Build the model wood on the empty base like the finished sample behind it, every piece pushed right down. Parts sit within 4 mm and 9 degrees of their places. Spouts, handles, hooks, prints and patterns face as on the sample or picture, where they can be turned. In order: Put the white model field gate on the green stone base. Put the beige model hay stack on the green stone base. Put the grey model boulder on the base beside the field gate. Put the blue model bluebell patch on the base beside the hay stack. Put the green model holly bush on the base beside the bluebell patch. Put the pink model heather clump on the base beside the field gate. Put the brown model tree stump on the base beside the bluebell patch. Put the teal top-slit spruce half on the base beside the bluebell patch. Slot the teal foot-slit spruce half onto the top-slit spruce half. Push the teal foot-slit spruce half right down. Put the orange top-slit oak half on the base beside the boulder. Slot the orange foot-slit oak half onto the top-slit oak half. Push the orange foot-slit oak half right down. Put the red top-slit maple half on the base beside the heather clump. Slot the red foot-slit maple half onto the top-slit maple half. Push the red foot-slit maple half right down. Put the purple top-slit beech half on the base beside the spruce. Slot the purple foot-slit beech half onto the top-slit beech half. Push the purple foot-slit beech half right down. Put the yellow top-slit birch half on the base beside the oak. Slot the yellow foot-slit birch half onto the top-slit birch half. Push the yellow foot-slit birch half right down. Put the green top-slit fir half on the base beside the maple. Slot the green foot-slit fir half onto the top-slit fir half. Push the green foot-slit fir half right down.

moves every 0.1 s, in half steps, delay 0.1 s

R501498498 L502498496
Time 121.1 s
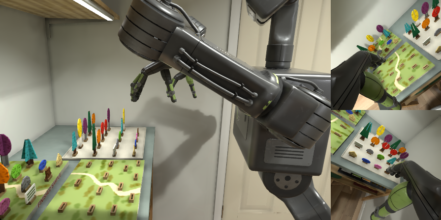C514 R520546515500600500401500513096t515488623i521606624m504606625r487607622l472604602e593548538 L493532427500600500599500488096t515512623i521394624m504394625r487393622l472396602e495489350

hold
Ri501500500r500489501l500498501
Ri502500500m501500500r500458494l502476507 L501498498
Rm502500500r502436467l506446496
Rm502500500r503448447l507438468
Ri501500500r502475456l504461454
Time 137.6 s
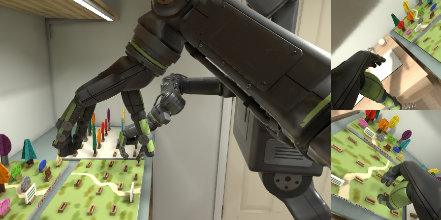C514 R474582434487599501401487501026t515526625i524567625m507567626r490540564l479539559e516533512 L481532329499600500599501488096t515512623i521394624m504394625r487393622l472396602e550523276

R491500606500496500500
R491498606499496502500
R491498606
R490500608499498502500e591486560
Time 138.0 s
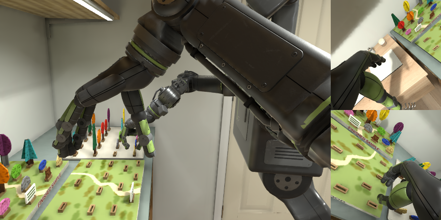C514 R472582456487599500401487498026t515527625i524567625m507567626r490540566l479539560e535532529 L481532329499600500599501488096t515512623i521394624m504394625r487393622l472396602e550523276

R491502606499496502500
R492510600
R492520589500498500500
R494528561
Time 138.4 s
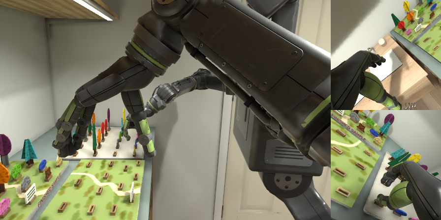C514 R470584478486599500401486496026t515527625i524567625m507567626r490540566l479539560e552531538 L481532329499600500599501488096t515512623i521394624m504394625r487393622l472396602e550523276

R498530532
R499520511
R502508501500500500500
hold
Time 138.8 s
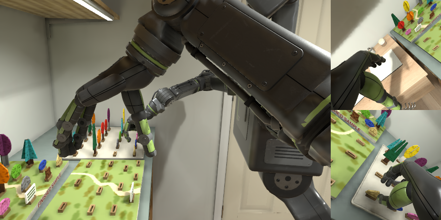C514 R469589485486599500401486496026t515527625i524567625m507567626r490540566l479539560e554532539 L481532329499600500599501488096t515512623i521394624m504394625r487393622l472396602e550523276

hold
R503512499499498502500t500506500i500495500m500494500
R503526499
R504534502498498499500i500495500m500494500
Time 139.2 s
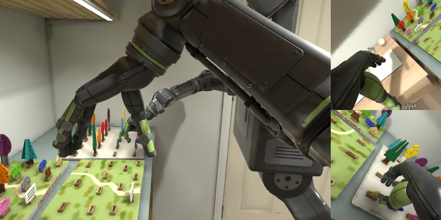C514 R469591484486599500401486495021t515529625i524565625m507564626r490540566l479539560e554533539 L481532329499600500599501488096t515512623i521394624m504394625r487393622l472396602e550523276

R502532501t500505500i500495500m500494500
R502526501t500505500i500495500m500494500
R503514499t500505500i500495500m500494500
R502506501t500505500i500494500m500494500
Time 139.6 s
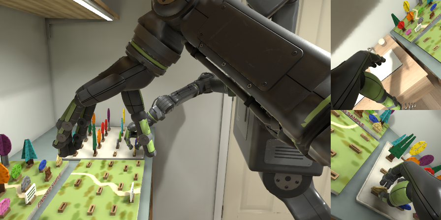C514 R469598484486599499401486494008t515535625i524559626m507557626r490540566l479539560e554535538 L481532329499600500599501488096t515512623i521394624m504394625r487393622l472396602e550523276

Rt500505500i500494500m500494500
Rt500502500i500494500m500498499
Rt500509497i499496498m499495497
R502500501t502525489i497490495m498488493r500500498l500500498
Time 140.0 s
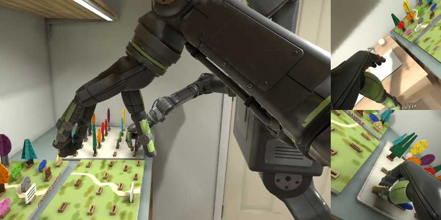C514 R469598484486599499401486494001t515537625i524554626m507553626r490540566l479539560e554535538 L481532329499600500599501488096t515512623i521394624m504394625r487393622l472396602e550523276

R502496501t505538478i496484491m498481488r500500497l501500497
R500480500t506540476i495481490m498479487
R502460496m499478486r500500497l501501497
R507440481i492482491r500500497e494474499
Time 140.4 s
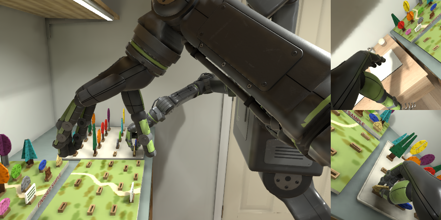C514 R469596485486599499401486494000t516540624i527552625m506553626r490540563l479539557e554534538 L481532329499600500599501488096t515512623i521394624m504394625r487393622l472396602e550523276

R513434462500502500500l500500498
R518446433r500500497l500500498
R525468408501502498500i496479489m498479487l500500498
R526488400501502498500
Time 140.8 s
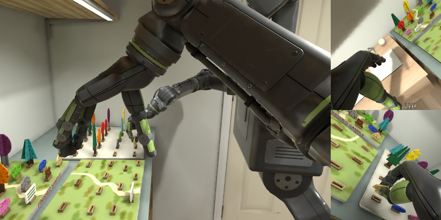C514 R472584474486599499401486495000t516541624i522554625m506552625r490540560l479540554e547531536 L481532329499600500599501488096t515512623i521394624m504394625r487393622l472396602e550523276

R525500403500502500500r500501498l500501498
R520512428500502500500
R513518458e460510473
R508514484r499501499l500501499
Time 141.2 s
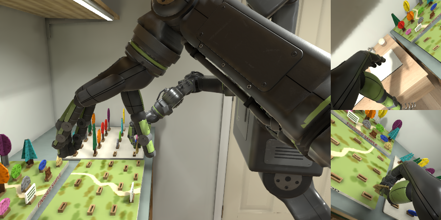C514 R476585455486599499401486497000t516541624i523554625m506552625r490541558l479541552e534534528 L481533329499600500599501488096t515512623i521394624m504394625r487393622l472396602e550523276

R503502497
hold
Rt505538477r500501499
hold
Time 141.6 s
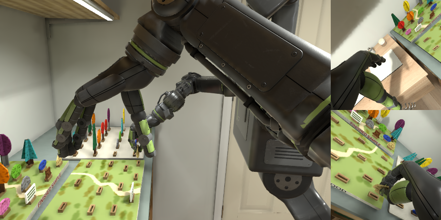C514 R477587454486599499401486497000t516541624i523554625m506552625r490542556l478542551e533534528 L481532329499600500599501488096t515512623i521394624m504394625r487393622l472396602e550523276

hold
R501500503
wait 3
R504508502502486501500
R503516503502474501500
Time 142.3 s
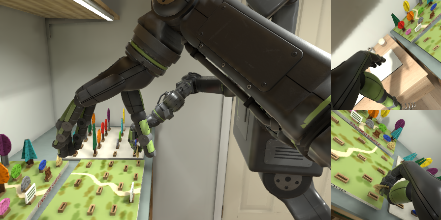C514 R476587454486599499401486496000t516541624i523554625m506552625r490542556l478542551e534535529 L481532329499600500599501488096t515512623i521394624m504394625r487393622l472396602e550523276

R503520503502478501500t504538477r500501499
R503516503
R504514502
R502510501
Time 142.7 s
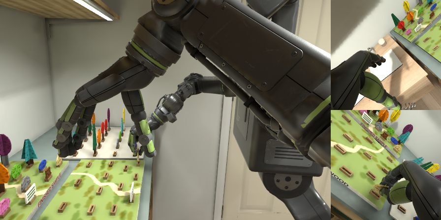C514 R477591455486599499402486483000t516541624i523554625m506552625r490543556l478542551e537536530 L481532329499600500599501488096t515512623i521394624m504394625r487393622l472396602e550523276

R503508499
R503510499
R502512501
R502514501
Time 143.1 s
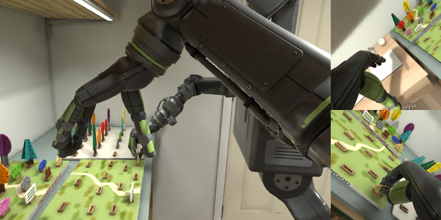C514 R477593455486599499402486483000t516541624i523554625m506552625r490543556l478542551e537537530 L481532329499600500599501488096t515512623i521394624m504394625r487393622l472396602e550523276

R504520502
R504524502
R504520502t503538478
hold
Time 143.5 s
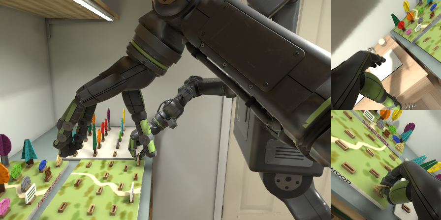C514 R477595455485599499403485483000t515541624i523554625m506552625r490543556l478542551e537539530 L482532329499600500599501488096t515512623i521394624m504394625r487393622l472396602e550523276

Rt506539477i496480490
hold
Rt504531484i497484493m499484491
R502508501499500497500t501511496i498495498m500494497
R502500501t499499500i499501500m500501500
R500498500t499497500i499503500m500503500
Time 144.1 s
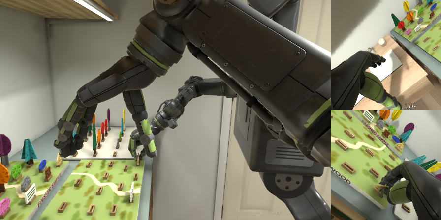C514 R477595455485599499402485484000t516540624i524555625m506552626r490543556l478542551e537538530 L482532329499600500599501488096t515512623i521394624m504394625r487393622l472396602e550523276

R500494500t499496500i500505500m500505500
R502478501t499487500i501514500m500516500r500498504l500499502
R501460503t500485500i500511500m500513500r500499504l500498505e500474504
R498446510t500491500i500507500r500498507l500499504e504464506
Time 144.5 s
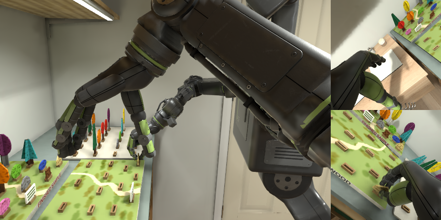C514 R477592455486599499402486484017t515531624i524564625m506563626r490542558l478541552e537536530 L481532329499600500599501488096t515512623i521394624m504394625r487393622l472396602e550523276

R490442522500502500500t500498500m500502500
R474452547500504500500r500500504l501500502
R458470571500504500500r500500502
R449484587498506499500r500500502l500500502
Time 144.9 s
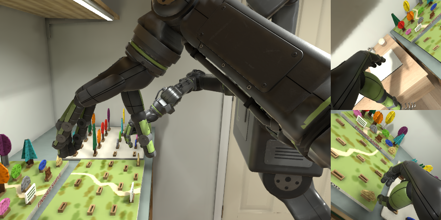C514 R472582462486599499402486485027t515526624i523568625m506568625r490541564l478540556e542530534 L481532329499600500599501488096t515512623i521394624m504394625r487393622l472396602e550523276

R447494590498506499500l500500502
R447498592499506502500r500500502
R447500592499506502500e520492509
R447502590500506500500e511492505
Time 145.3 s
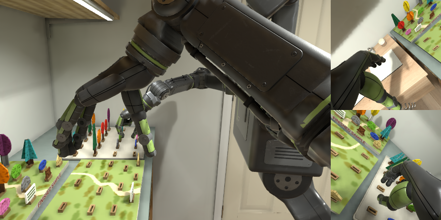C514 R461581481486599499402486489027t515526624i523568625m506568626r490541566l478540559e548529536 L481532329499600500599501488096t515512623i521394624m504394625r487393622l472396602e550523276

R447506590500506500500l500499501e504496502
R453522582499506502500
R458534571
R474540547502504501500
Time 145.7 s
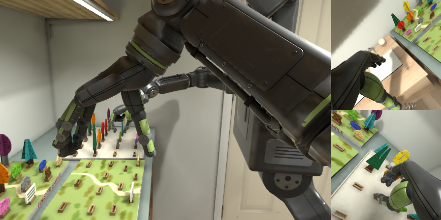C514 R450585499486599499401486494027t515526624i523568625m506568626r490541566l478539560e548530536 L481532329499600500599501488096t515512623i521394624m504394625r487393622l472396602e550523276

R490536522l501500500
R500522504
hold
hold
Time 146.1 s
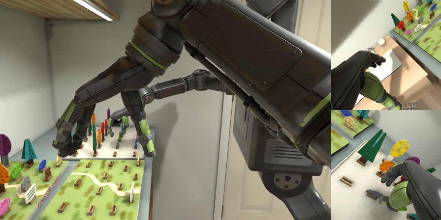C514 R448591504486599500401486495027t515526624i523568625m506568626r490541566l479539560e547531536 L481532329499600500599501488096t515512623i521394624m504394625r487393622l472396602e550523276

hold
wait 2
R501496498
hold
hold
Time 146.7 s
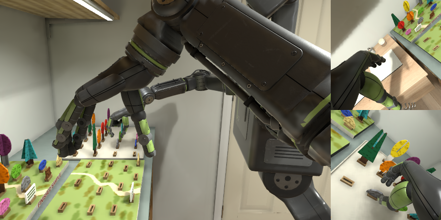C514 R447591504486599500401486495027t515526624i523568625m506568626r490541566l479539560e547531536 L481532329499600500599501488096t515512623i521394624m504394625r487393622l472396602e550523276

hold
R504510502t500505500i500495500m500495500
R505522503498502499500
R505528503i500495500m500494500
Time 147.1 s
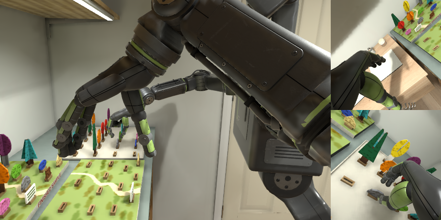C514 R448593504486599500401486495020t515529624i524564626m506564626r490541566l479539560e547532536 L481532329499600500599501488096t515512623i521394624m504394625r487393622l472396602e550523276

R504524502t500504500i500495500m500494500
R502518501t500504500i500495500m500494500
R502510501t500504500i500494500m500494500
R503504499t500504500i500494500m500494500
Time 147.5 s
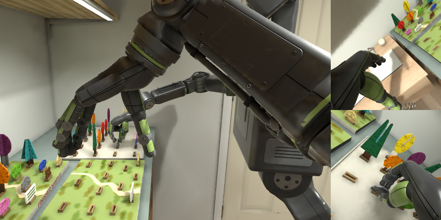C514 R448598504487599499401487496009t515534624i524558626m506557626r490541566l479539560e546534535 L481532329499600500599501488096t515512623i521394624m504394625r487393622l472396602e550523276

Rt500504500i500494500m500494500
Rt500504500i500494499m500495499
R502498501t500504500m500499499
Rt501514495i498493497m499492496r500500499l500500499
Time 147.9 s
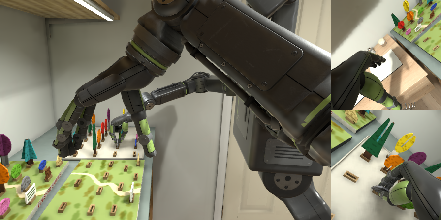C514 R448598504486599499401486496001t515537625i524553626m506553626r490541566l479539560e546534535 L481532329499600500599501488096t515512623i521394624m504394625r487393622l472396602e550523276

R502496501t504529486i496486494m499485492r500500497l500500497
R502480501t506540476i495480490m498480487
R502460496t506538477m499480487r500500497
R506442477t506538478i496479489m500479487r500500497l501501497e501476503
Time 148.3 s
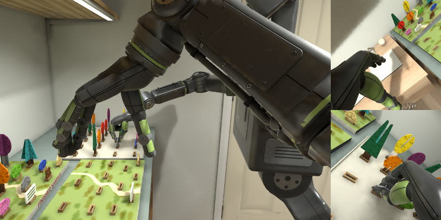C514 R448594504486599499401486496000t515540623i522553625m506552625r490541563l479539557e547533536 L481532329499600500599501488096t515512623i521394624m504394625r487393622l472396602e550523276

R514436451
R519444425r500500497
R522460404m498480487r500500497l500500498
R524478395
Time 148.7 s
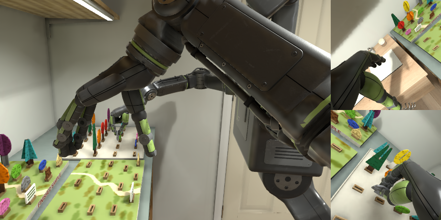C514 R451583489486599499401486496000t515540624i523552625m506552625r490541560l479540554e544529535 L481532329499600500599501488096t515512623i521394624m504394625r487393622l472396602e550523276

R526488391r500501497l500500498
R527494394500502500500e448502469
R527498394e441498462
R527498394t505537478r499501499l500501499
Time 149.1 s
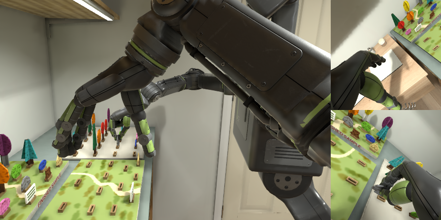C514 R456582466486599499401486497000t515540624i523552625m506552625r491541557l479540552e533530528 L481532329499600500599501488096t515512623i521394624m504394625r487393622l472396602e550523276

R528500392501500498500
R526498391
R526498391r500501499l500501499e430502428
R525498393500502500500
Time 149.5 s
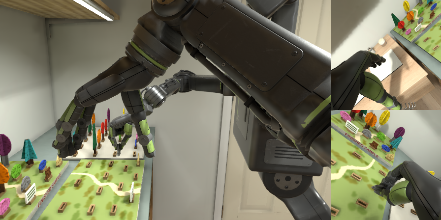C514 R461582442487599499401487497000t515540623i523552625m506552625r490542557l478541551e519531515 L481533329499600500599501488096t515512623i521394624m504394625r487393622l472396602e550523276

R526498395
R525502397
R523508407e454510413
R518516433e469508433
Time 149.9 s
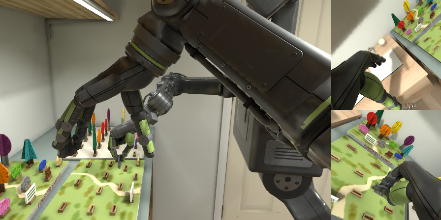C514 R466583419487599500401487498000t515540623i523552625m506552625r490543556l478542551e507534497 L481532329499600500599501488096t515512623i521394624m504394625r487393622l472396602e550523276

R510522463
R506518487
R503506499500500500500
hold
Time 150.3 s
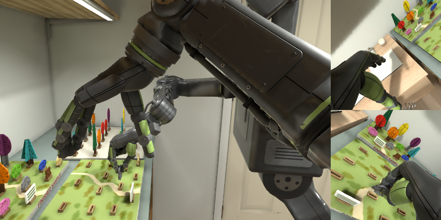C514 R467586414487599500401487498000t515540623i523552625m506552625r490543556l478542551e505535492 L481532329499600500599501488096t515512623i521394624m504394625r487393622l472396602e550523276

hold
hold
hold
R503496503
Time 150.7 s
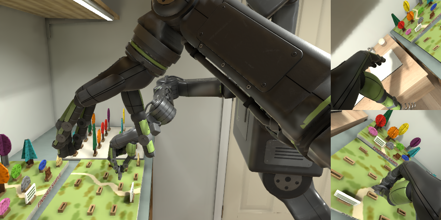C514 R467586414487599500401487498000t515540623i523552625m506552625r490543556l478542551e505535492 L481532329499600500599501488096t515512623i521394624m504394625r487393622l472396602e550523276

hold
R503498503
hold
hold
R502506501497494501500
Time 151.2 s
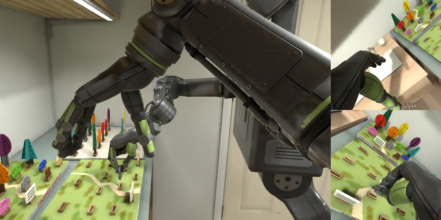C514 R467586415487599500401487498000t515540623i523552625m506552625r490543556l478542551e505535492 L481532329499600500599501488096t515512623i521394624m504394625r487393622l472396602e550523276

R503516499497490503500
R503518499497492503500
R504516502
R504512502
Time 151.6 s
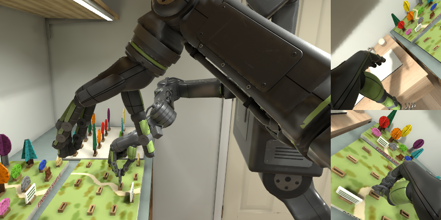C514 R467590414485599497401485493000t515540623i523552625m506552625r490543556l478542551e506538494 L481532329499600500599501488096t515512623i521394624m504394625r487393622l472396602e550523276

R502510501t504537479
R502508501
R502510501
R502512501
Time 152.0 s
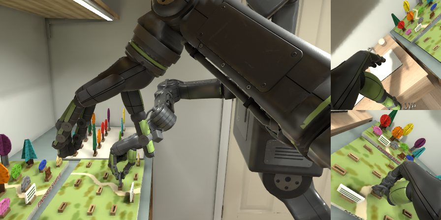C514 R467593414485599497401485493000t515540624i523552625m506552625r490543556l478542551e506540494 L481532329499600500599501488096t515512623i521394624m504394625r487393622l472396602e550523276

R504514502
R505522503
R504524502
R504518502
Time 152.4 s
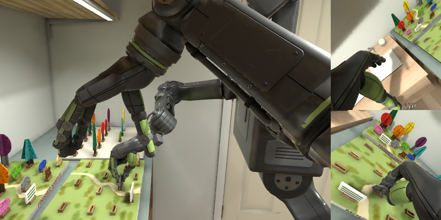C514 R467595414484599497401484493000t515540623i523552625m506552625r490543556l478542551e506541494 L481532329499600500599501488096t515512623i521394624m504394625r487393622l472396602e550523276

hold
hold
R504508502t502529486i497484493m499484491
R501500503t500510496i499494498m500494497
R501498503t500499500i500501500m500501500e498492499
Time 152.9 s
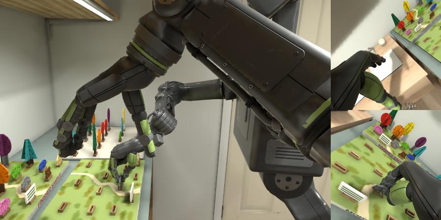C514 R467594414485599497401485493000t515540624i522553625m505552625r490543556l478542551e506541494 L481532329499600500599501488096t515512623i521394624m504394625r487393622l472396602e550523276

R501494503t500497500i500503500m501503500
R504476502t500496500i500505500m500505500
R504454506t500487500i501516500m500516499r500500503l500499504
R504446526i501513500m500514500r500499504l500499503
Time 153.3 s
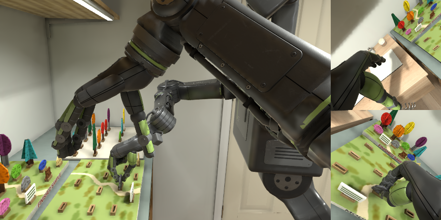C514 R467591414485599497401485493006t515535624i522557626m506556625r490543556l478542551e506538494 L481533329499600500599501488096t515512623i521394624m504394625r487393622l472396602e550523276

R503452552t500493501i501508500m500509500r500498507l501498506
R502466582l500499503e536470574
R503480605t500501500r500500503e554476589
R503492614500502500500r500500502l500500502e567484594
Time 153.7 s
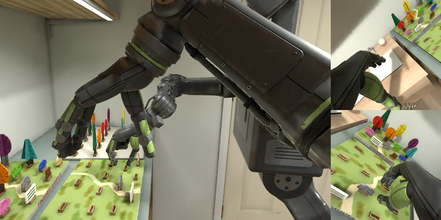C514 R467583427485599497401485493027t515526625i524567626m506568625r490541563l478540556e514532509 L481533329499600501599501488096t515512623i521394624m504394625r487393622l472396602e550523276

R505496614r500500502
R505498614
R504498612r500500502l501500502
R504500612501500498500r500499501e591488566
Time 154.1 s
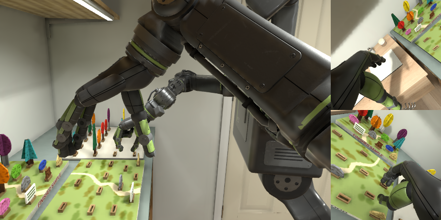C514 R468582452485599498401485494026t515527624i524567626m506568625r490541565l478540558e532531527 L481532329499600500599501488096t515512623i521394624m504394625r487393622l472396602e549524276

R501500613e589488554
R501498613500502500500e587488545
R504500612
R503500614502502501500
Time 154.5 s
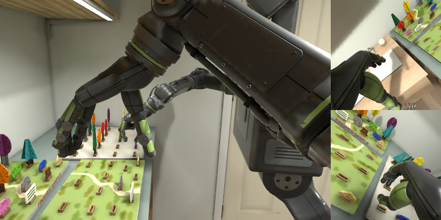C514 R468583476486599498401486494026t515527624i524567626m506568625r490540566l479540559e551529538 L481532329499600500599501488096t515512623i521394624m504394625r487393622l472396602e550523276

R503504614
R503516605
R501530593
R500540562
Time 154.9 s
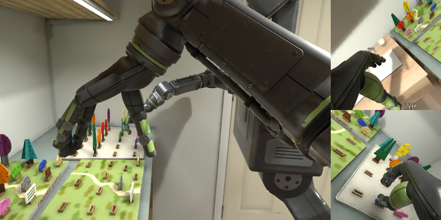C514 R469585499486599499401486495026t515527624i524567626m506568625r490540566l479540559e565529541 L481532329499600500599501488096t515512623i521394624m504394625r487393622l472396602e550523276

R501540531
R502524510
R502508501
hold
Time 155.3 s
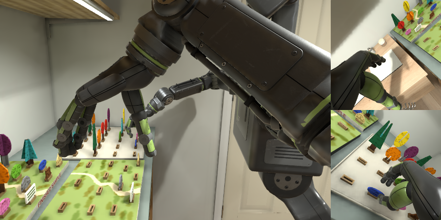C514 R469592506486599499401486495026t515527624i524567626m506568625r490540566l479540559e566530541 L481532329499600500599501488096t515512623i521394624m504394625r487393622l472396602e550523276

hold
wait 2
R501498498
hold
R501498498
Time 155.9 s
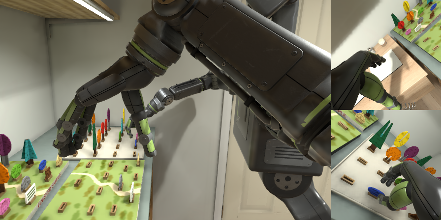C514 R469592505486599499401486495026t515527624i524567626m506568625r490540566l479540559e565530541 L481532329499600500599501488096t515512623i521394624m504394625r487393622l472396602e550523276

hold
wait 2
R500510500t500504500i500494500m500495500
R501522498500502500500
R503528499t500504500i500494500m500495500
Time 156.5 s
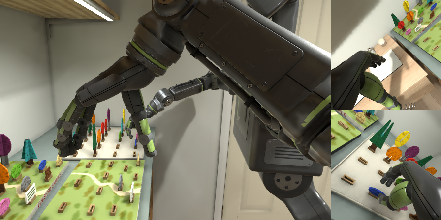C514 R469595505486599499401486495019t515529624i524563626m506564625r490540566l479540559e565531541 L481532329499600500599501488096t515512623i521394624m504394625r487393622l472396602e550523276

R502524501t500504500i500494500m500495500
R502518501i500494500m500495500
R500510500t500503500i500494499m500495500
R500504500t500504500i500493499m500495500
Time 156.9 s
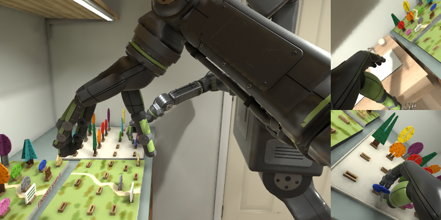C514 R469599505486599500401486495009t515533624i524556626m506558625r490540566l479540559e564532541 L481532329499600500599501488096t515512623i521394624m504394625r487393622l472396602e550523276

Rt500504500i500494500m500495500
R503500499t500504500m500495500
Rt500504500i499500500m500495500
Rt502514495i497492496m499494496r500500499l500500499
